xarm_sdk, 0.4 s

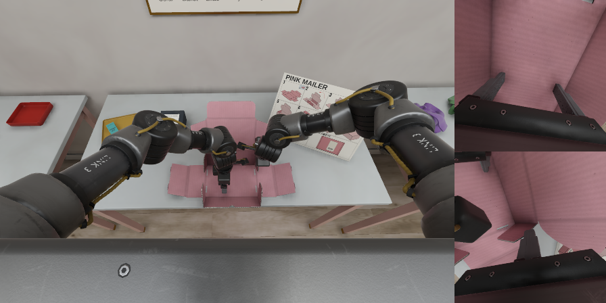R 543 -132 102, 44 0 -90, 90 0 44, 0. L 462 12 15, 0 0 -100, -100 -1 0, 99. Base. Head 0 59. Camera 115 -1 829, 52 0 -86, 0 -100 0
right.set_servo_cartesian([542.7, -132.5, 102.3, 153.9, -0.1, 90.2])
right.set_gripper_position(0)
left.set_servo_cartesian([461.7, 12.2, 14.8, -180.0, 0.0, -89.6])
left.set_gripper_position(766)
base.move(0.0, 0.0, 0.0)
head.move(0.0, 59.0)

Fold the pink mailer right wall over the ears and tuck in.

right.set_servo_cartesian([495.8, -133.2, 83.5, 153.3, -0.2, 90.3])
right.set_gripper_position(9)
left.set_servo_cartesian([460.8, 12.2, 9.7, -180.0, 0.0, -89.6])
left.set_gripper_position(768)
